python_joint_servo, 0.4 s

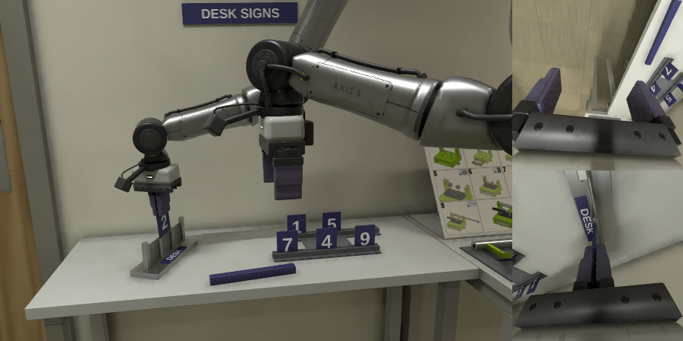R joints 20 5 -8 57 3 -80 -61, 501 -264 130, -5 -8 -100, 91 -41 -1, 3. L joints -4 9 -40 115 4 -106 42, 277 60 260, 0 0 -100, 0 -100 0, 94. Torso joints 687. Base. Camera 388 650 413, -12 -97 -22, -99 13 -3
right.servo_j([0.356, 0.095, -0.136, 0.997, 0.058, -1.396, -1.066])
right.gripper.move(0.003)
left.servo_j([-0.071, 0.156, -0.701, 2.011, 0.076, -1.855, 0.734])
left.gripper.move(0.094)
torso.move(0.687)
base.move(0.000, 0.000, 0.000)

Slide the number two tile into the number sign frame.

right.servo_j([0.367, 0.090, -0.136, 0.946, 0.062, -1.345, -1.069])
right.gripper.move(0.001)
